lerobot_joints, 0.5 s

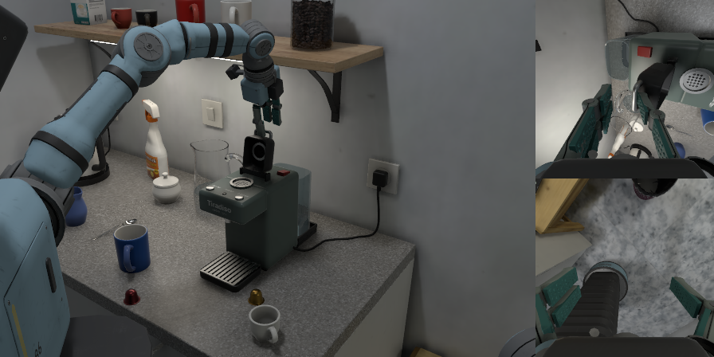R joints 69 0 46 0 -115 0, 552 -213 149, 0 0 -100, 0 -100 0, 120. L joints -37 140 50 128 -67 -62, 447 613 344, 16 43 -89, -64 -64 -43, 37. Torso joints 422. Camera 274 -481 698, 14 90 -41, 99 -16 -1
{"right_j1.pos": 69.4, "right_j2.pos": 0.0, "right_j3.pos": 45.8, "right_j4.pos": 0.0, "right_j5.pos": -115.1, "right_j6.pos": 0.0, "right_grip.pos": 100, "left_j1.pos": -37.2, "left_j2.pos": 139.8, "left_j3.pos": 50.0, "left_j4.pos": 128.4, "left_j5.pos": -67.2, "left_j6.pos": -62.0, "left_grip.pos": 31, "t1.pos": 422.3}

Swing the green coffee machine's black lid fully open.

{"right_j1.pos": 69.3, "right_j2.pos": 0.1, "right_j3.pos": 45.9, "right_j4.pos": 0.1, "right_j5.pos": -115.2, "right_j6.pos": 0.0, "right_grip.pos": 100, "left_j1.pos": -30.9, "left_j2.pos": 140.0, "left_j3.pos": 57.2, "left_j4.pos": 124.7, "left_j5.pos": -68.6, "left_j6.pos": -56.6, "left_grip.pos": 31, "t1.pos": 422.4}
